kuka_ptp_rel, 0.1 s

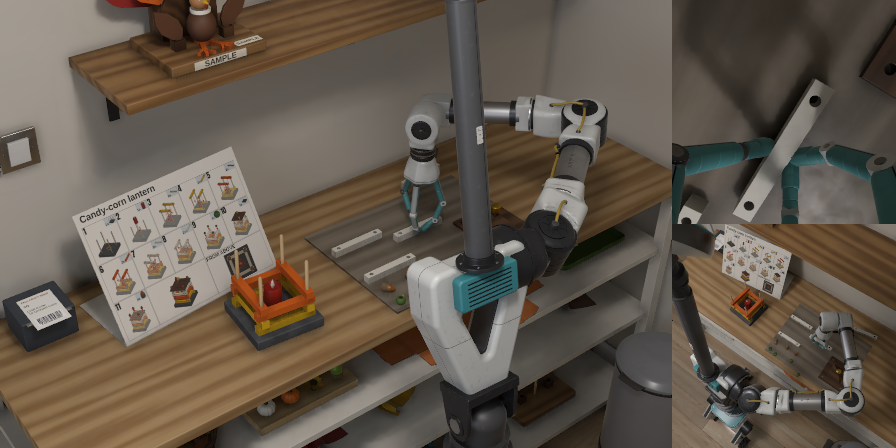R joints 124 58 -111 102 -80 85 39, 548 -251 24, 0 0 -100, -100 -6 0, 10, tips 0 -15 198, 3 9 196, -4 9 196. Torso joints 187. Base. Camera -1100 1053 1482, 69 -45 -57, -54 -84 0

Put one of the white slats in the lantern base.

GRIP(62.6)
SET_thumb({thumb_x 0.0, thumb_y -1.1, thumb_z 0.9})
SET_index({index_x -1.9, index_y 1.0, index_z -2.2})
SET_middle({middle_x 1.8, middle_y 0.9, middle_z -1.0})
